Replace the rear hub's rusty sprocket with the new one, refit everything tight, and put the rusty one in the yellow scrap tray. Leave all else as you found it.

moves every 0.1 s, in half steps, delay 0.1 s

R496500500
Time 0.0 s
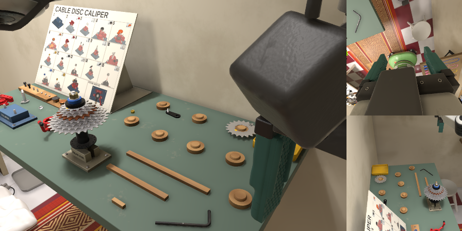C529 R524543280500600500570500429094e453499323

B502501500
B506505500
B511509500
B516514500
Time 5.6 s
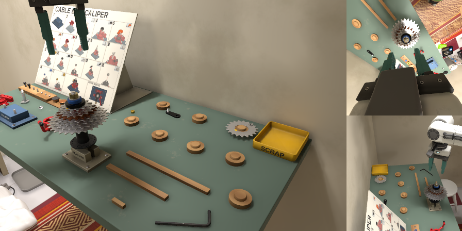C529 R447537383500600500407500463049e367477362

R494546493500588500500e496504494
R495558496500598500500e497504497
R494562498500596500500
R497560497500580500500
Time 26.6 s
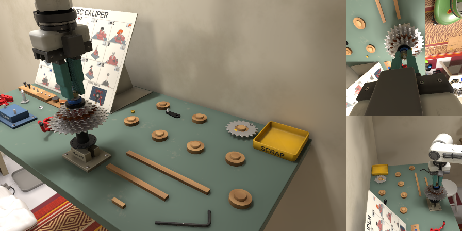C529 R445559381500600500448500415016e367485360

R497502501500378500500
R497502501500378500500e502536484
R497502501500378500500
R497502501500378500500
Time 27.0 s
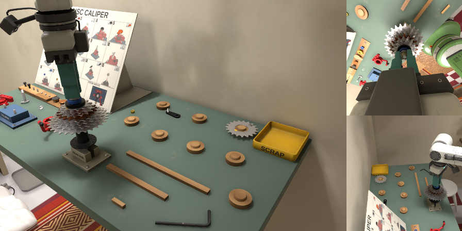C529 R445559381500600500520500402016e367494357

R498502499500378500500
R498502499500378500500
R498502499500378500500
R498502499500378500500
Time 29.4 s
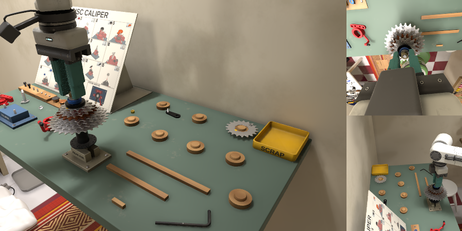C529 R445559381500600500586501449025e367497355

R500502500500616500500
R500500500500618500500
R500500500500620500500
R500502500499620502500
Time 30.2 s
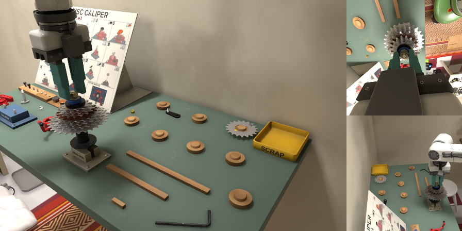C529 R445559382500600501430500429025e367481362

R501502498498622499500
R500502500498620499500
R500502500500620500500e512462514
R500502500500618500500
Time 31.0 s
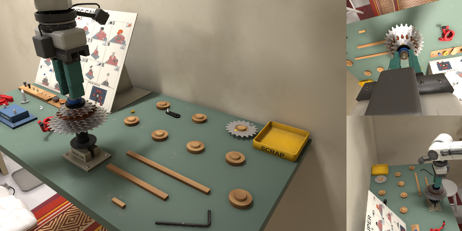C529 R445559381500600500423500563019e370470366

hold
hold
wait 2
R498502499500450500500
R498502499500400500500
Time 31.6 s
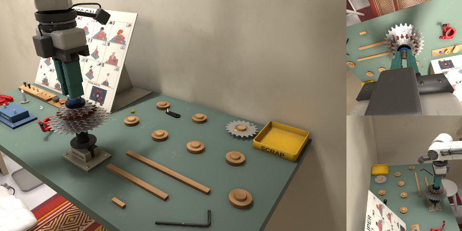C529 R445559381500600500422500563016e370470366

R498502499500376500500
R497502501500374500500
R497502501500374500500
R497502501500372500500
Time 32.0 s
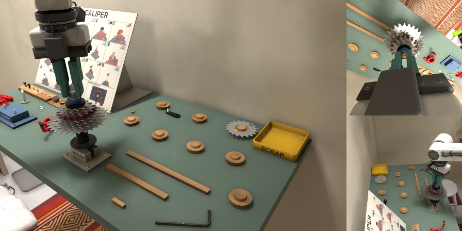C529 R445559381500600500402500481016e368476364

R497502501500372500500
R497502501500374500500
R497502501500376500500
R497502501499374502500
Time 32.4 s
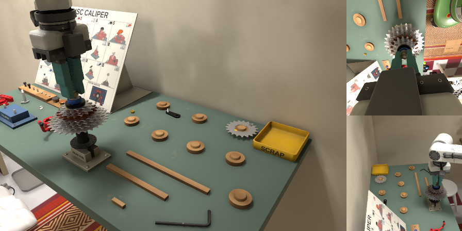C529 R445559381500600500454500411016e367485360

R497502501499374502500
R498502499500374500500e501542481
R498502499500374500500
R498504499500374500500
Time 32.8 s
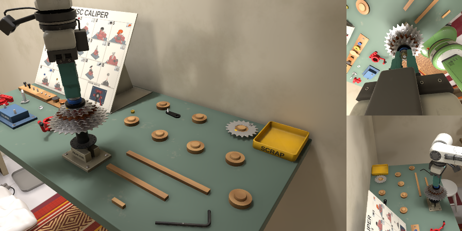C529 R445559381500600500540500409016e367495356

R498504499500374500500
R498502499500374500500
R498502499500376500500e511550479
R498502499500376500500
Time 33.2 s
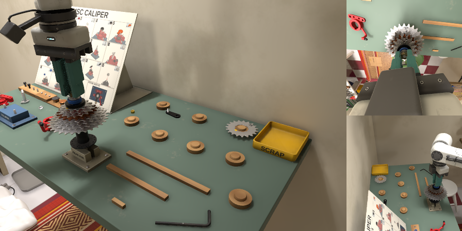C529 R445558381500600500597500475016e368506352

R498502499500374500500
R498504499500374500500
R498504499500374500500e526558474
R498502499500374500500
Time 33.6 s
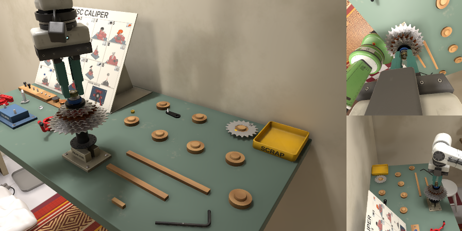C529 R445558381500600500580500560016e372518347

R498502499500376500500
R498502499500384500500e529544477
R498500499500424500500e509512495
R498498499
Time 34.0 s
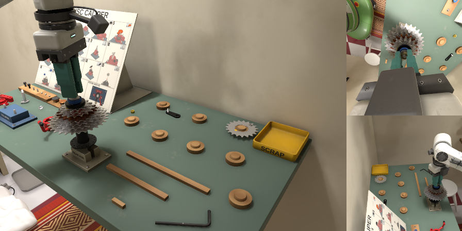C529 R445558381500600500509500600016e379530341

Re494488510
hold
hold
R500488500e495484513
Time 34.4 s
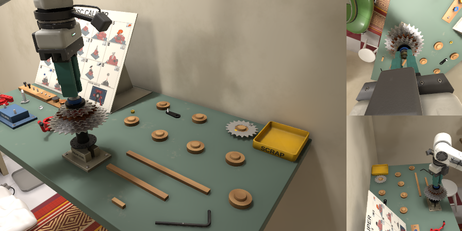C529 R445558381500600500503500600016e378529342

R502478501e490470524
R518476510500514500500e493456547
R540486519500530500500e502444568
R565500531500548500500e515422593
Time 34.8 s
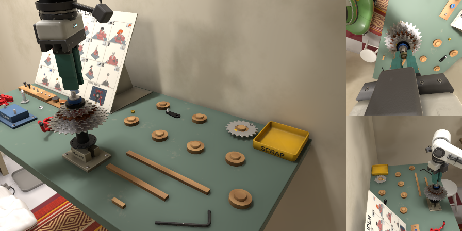C529 R447554383500600500509500600016e377524346

R583512541500562500500e531406608
R593526547500568500500e553416607
R598534550501570498500e574454587
R599542548501570498500e584482568
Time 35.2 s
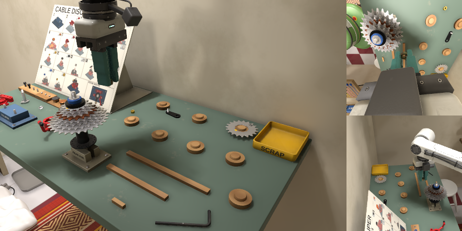C529 R465557391499600500550501586016e384507367

R597548547501570498500e590494555
R594554546501570498500e591496547
R592560545501570498500e592512534
R586568542501570498500
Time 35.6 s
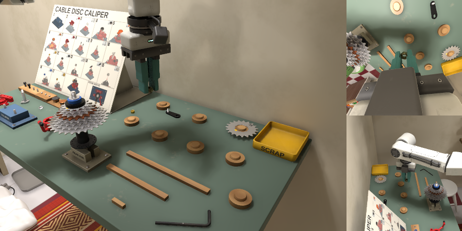C529 R484566401499600500585501552016e402505380

R581578540501570498500
R568588535500570500500
R556594528500566500500
R538588518501556498500
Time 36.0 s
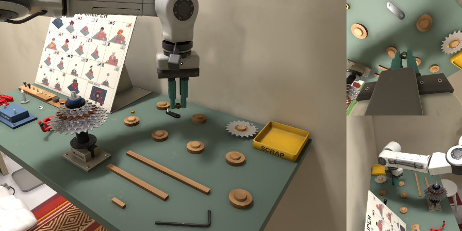C529 R500582409499600499600501505016e421508384

R520578510503542499500e535522493
R505560504503522499500e519516495
R500544500500508500519
R501524498
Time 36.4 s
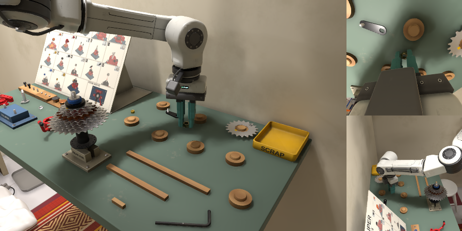C529 R504596411500600500598500481016e431513383

hold
hold
R498502499
hold
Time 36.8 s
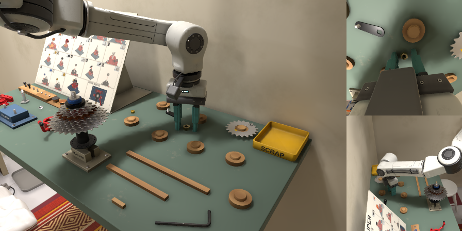C529 R504598411499600500598500480035e432514382

hold
R500502500
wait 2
R500488500
R501472498500502500507
R493446495500508500500
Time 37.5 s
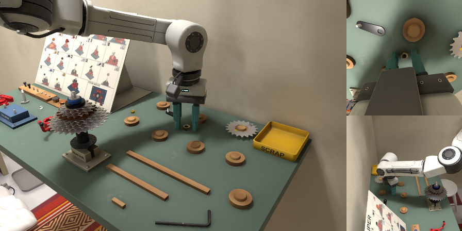C529 R504596411500600500598500480035e431514382

R484428491500516500500
R465416485500528500500e444452516
R450414475500536500500e430446512
R433420468500540500500
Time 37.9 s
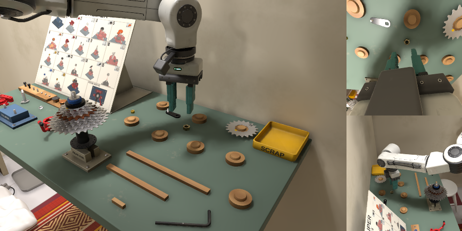C529 R499581408500600501594500466035e424507385

R425428462500540500500
R417438459497542501500
R413444455497542501500e409456479
R409450453499542502500e408454472
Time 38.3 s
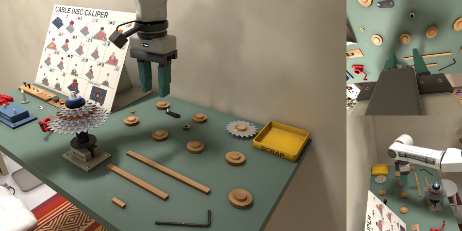C529 R484566400500600501580500440042e406498384

R406456454500540500500e407456463
R404464454497540501500e406456456
R403468451497542501500
R405476452500542500500
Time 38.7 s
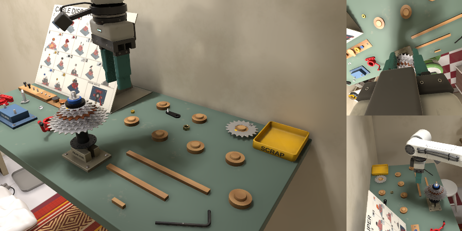C529 R464557391500600501560500420042e386490376

R411484454500540500500
R427500463497532501500
R448514474497524501500
R473530487
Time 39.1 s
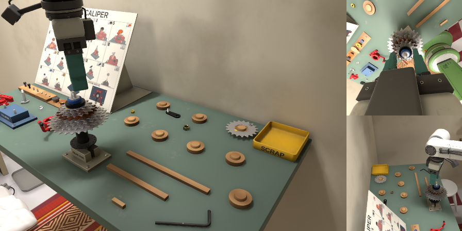C529 R447555382500600500537500407042e369484363

R491536496500504500500
R500536500
R500526500500500500460
R500514500500500500460
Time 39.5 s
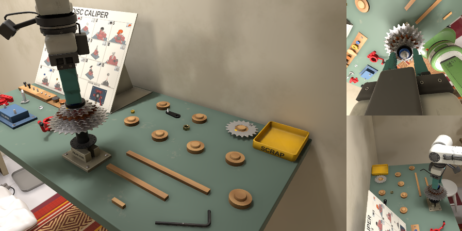C529 R445561381500600500533500406042e367487360

R500506500500500500460
hold
R500502500500500500465
hold
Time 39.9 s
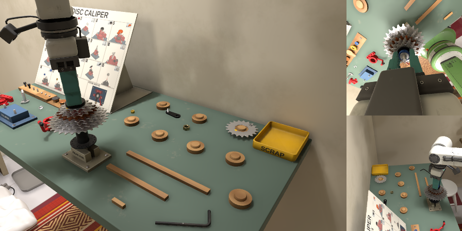C529 R445562381500600500533500406027e367488360

hold
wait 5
Re498526488
Re498550478
Re501562472
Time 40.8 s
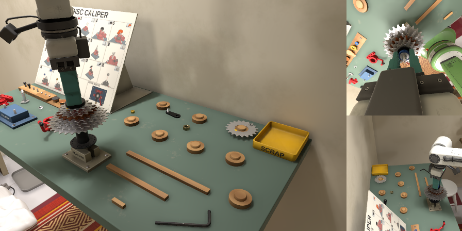C529 R445562381500600500533500406026e367490359

Re503550477
hold
hold
R500496500
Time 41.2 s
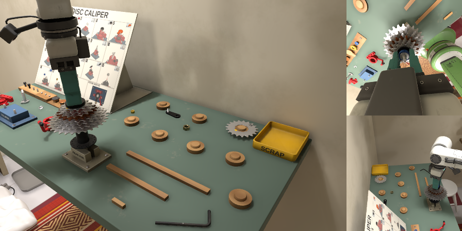C529 R445562381500600500533500406026e367499354

R500490500
R500484500
R500480500
R500478500
R503470499500504500500
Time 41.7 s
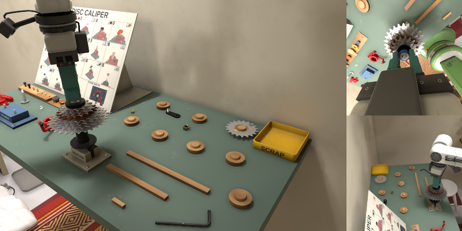C529 R445559381500600500533500406026e367498355

R515474500500520500500
R530484500500544500500
R553500498500572500500
R570512499500594500500
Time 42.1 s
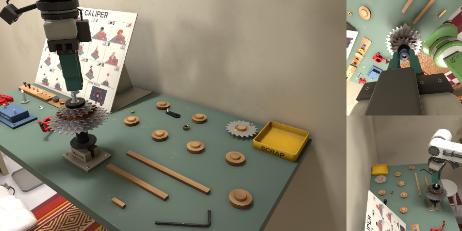C529 R448554381500600500519500402026e369495359

R583528498500604500500
R588538498500606500500
R588546498501606498500e584496563
R586552497501606498500
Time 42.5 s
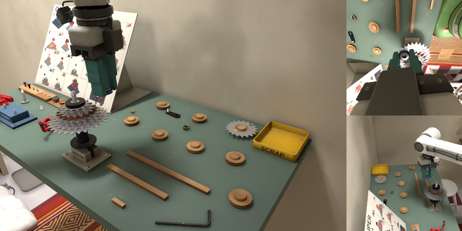C529 R462557381500600500458499409026e383493373

R580560496501606498500
R575566497500606500500
R568572498500606500500
R561576499501606498500
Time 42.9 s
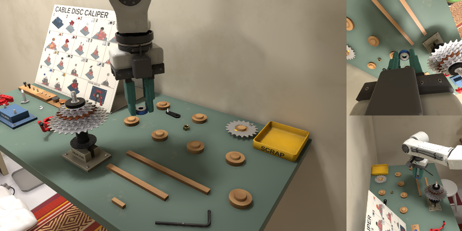C529 R479569380500600500407499463026e401494383

R550582499501606498500e568512518
R538584498501602498500e561508515
R522576498501584498500e544512508
R511562500500562500500e528518501
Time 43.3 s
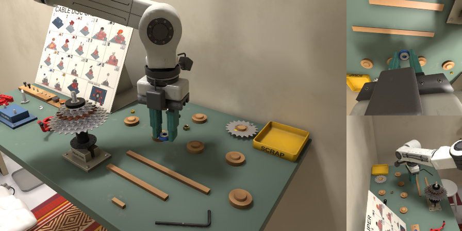C529 R492587380500600500411500546026e416497387

R504548502500534500500e514516497
R500538500500512500519
R498522499
R501508498
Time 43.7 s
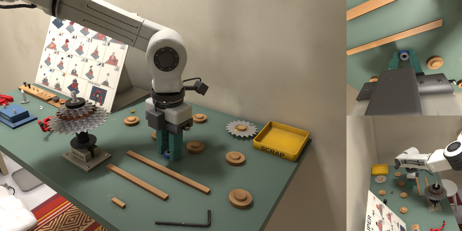C529 R493598380499600500428500569026e421501387

hold
hold
hold
hold
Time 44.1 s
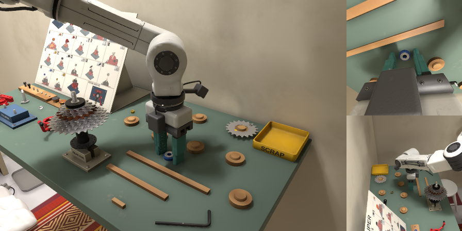C529 R494598380500600500428500569045e421502387

hold
R500488500
R500470500500500500508
R496446500500502500500
R489426500500504500500
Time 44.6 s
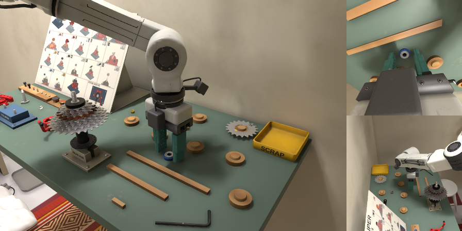C529 R494595380500600500428500569045e420500387

R474412500500504500500
R459404500500506500500
R444406500500506500500
R432412502500506500500e412462476
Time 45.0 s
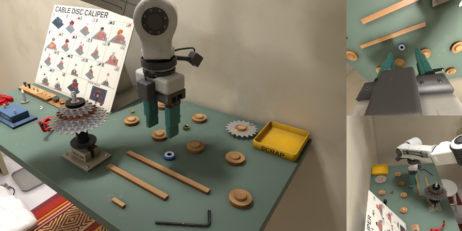C529 R489578380500600500430500571053e412489389

R419424501500506500500e396486459
R412432502498506499500e390500446
R405442504499506502500e396484444
R400452502499506502500e402468440
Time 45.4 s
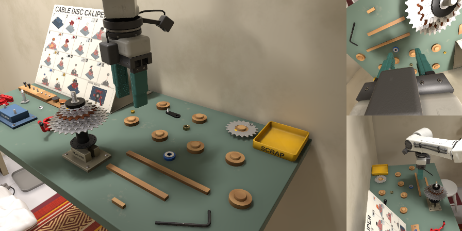C529 R473560381501600501433500575053e392483381

R398466501499508502500
R404482501500506500500
R425504503500506500500
R450524501
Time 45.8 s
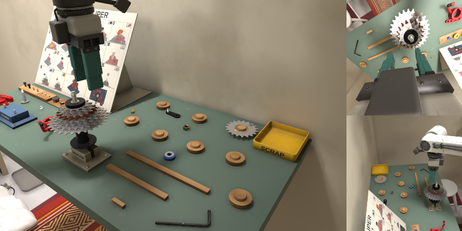C529 R454553381500600500437500577053e372477368

R476542501
R491552501
R500546500
R500532500
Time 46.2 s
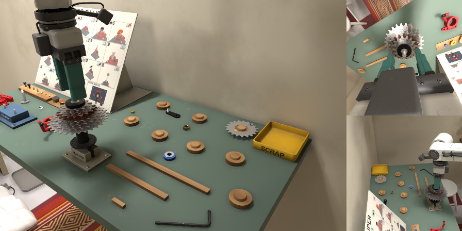C529 R445558381500600500438500579053e368480362

R500516500
hold
hold
R500502500500500500460
R500502500500500500460
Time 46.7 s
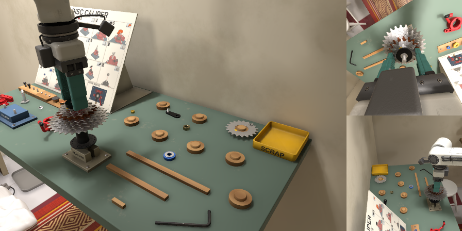C529 R445564381500600500438500579053e368482362

R500502500500500500460
R501502498500500500460
R501502498500500500460
hold
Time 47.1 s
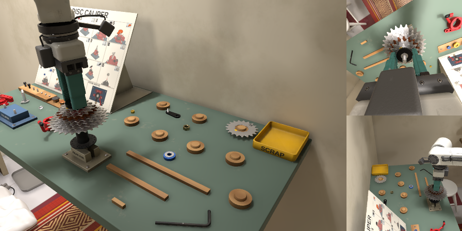C529 R445564381500600500438500579039e368482362

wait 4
R500502500500494500500
R500502500500488500500
R500502500500478500500
R500502500500470500500
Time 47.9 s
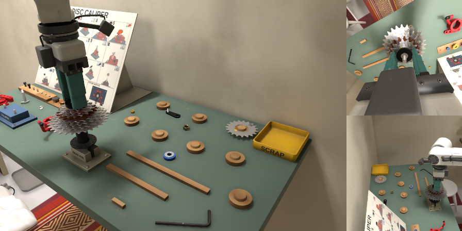C529 R445564381500600500435500576039e368483362

R500502500500456500500
R500502500500440500500
R500502500500416500500
R500502500500396500500
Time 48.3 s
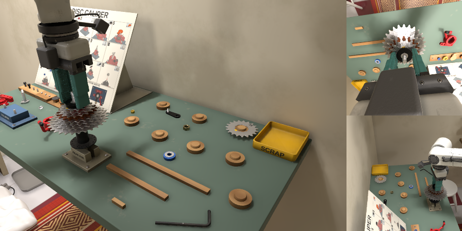C529 R445564381500600500413500548039e368486361

R500502500500384500500
R500502500500382500500
R500502500500384500500
R500502500500384500500
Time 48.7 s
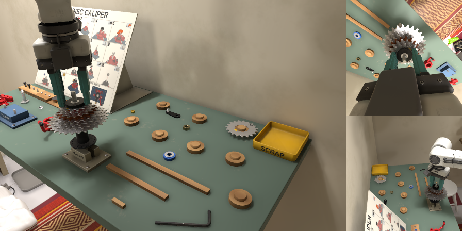C529 R445564381500600500405500469039e367495357

R500502500500384500500
R500502500500384500500
R500502500500384500500
R500502500500384500500
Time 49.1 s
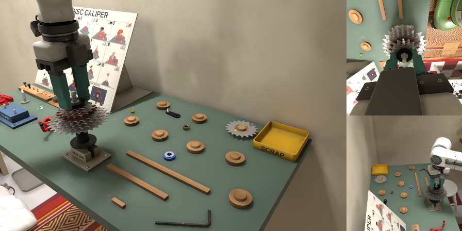C529 R445563381500600500458500409039e368505352

R500502500500384500500
R500502500500384500500
R500502500500384500500e511530485
R500502500500384500500e502504496
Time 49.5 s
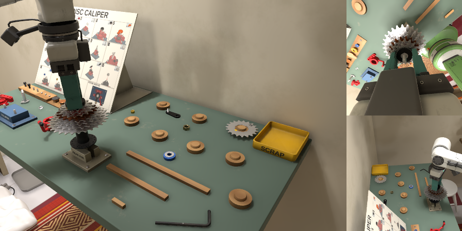C529 R445563381500600500539500408039e371517346

R500502500500384500500e499496502
R499502502500384500500e500500500
R499502502500384500500e500502500
R500502500500382500500e501504498
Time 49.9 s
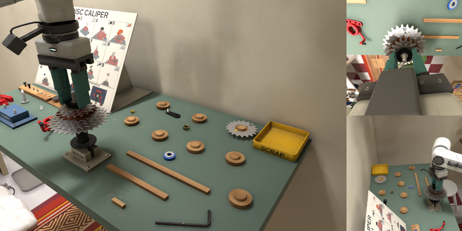C529 R445563381500600500594500467039e372518346

R500502500500382500500e500502500
R500502500500384500500e498494504
R500502500500384500500e498492504
R499502502500384500500e499496502
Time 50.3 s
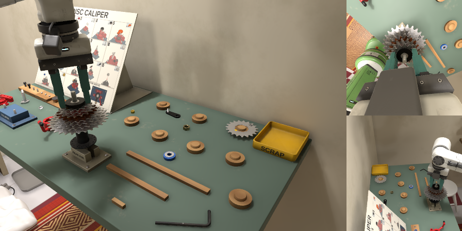C529 R445563381500600500588500548039e372518346

R499502502500384500500e500500500
R499502502500390500510e503504499
R500502500500424500500e499498502
R500502500500470500500e494480510
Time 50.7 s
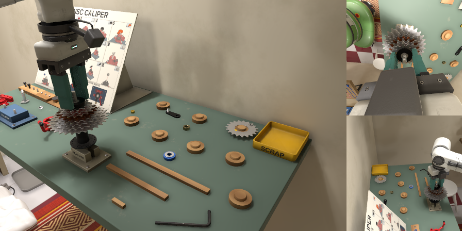C529 R445563381500600500528500596039e372518345

R500502500500530500500e484454524
R500502500500574500500
R500502500500602500500
R500502500500614500500e486440529
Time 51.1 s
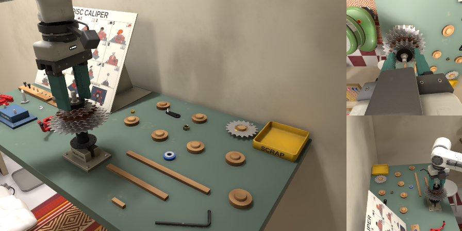C529 R445563382500600500553500585049e370512349

R500502500500616500500
R500500500500616500500
R500500500500616500500e496464516
R500502500500618500500
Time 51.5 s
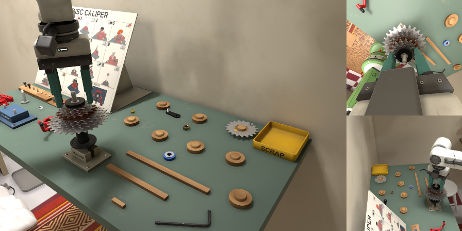C529 R445563382500600500598500518049e368500354

R501502498500620500500
R500502500500620500500
R500502500500620500500e502448522
R500502500500620500500
